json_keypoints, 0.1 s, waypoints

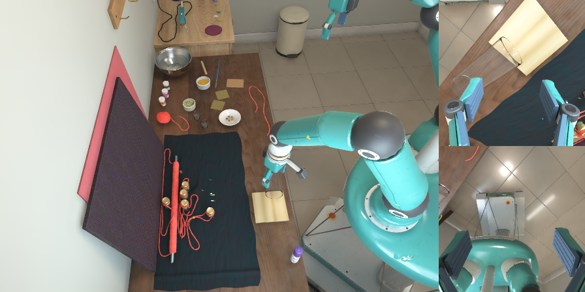R 505 -131 441, 0 0 -100, 0 -100 0, 96. L 404 295 144, 1 0 -100, 6 100 0, 70. Camera 156 790 1038, 43 -42 -80, -74 -67 -4
{"right": {"points": [504.8, -131.0, 560.8, 504.6, -73.0, 440.8, 504.7, -189.0, 440.8]}, "left": {"points": [403.0, 294.9, 264.3, 406.6, 339.9, 144.4, 401.5, 249.8, 144.3]}}

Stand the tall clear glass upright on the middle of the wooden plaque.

{"right": {"points": [504.9, -131.1, 560.7, 504.8, -73.1, 440.7, 504.9, -189.1, 440.7]}, "left": {"points": [403.4, 292.2, 261.7, 413.0, 348.7, 141.5, 398.1, 234.0, 142.1]}}
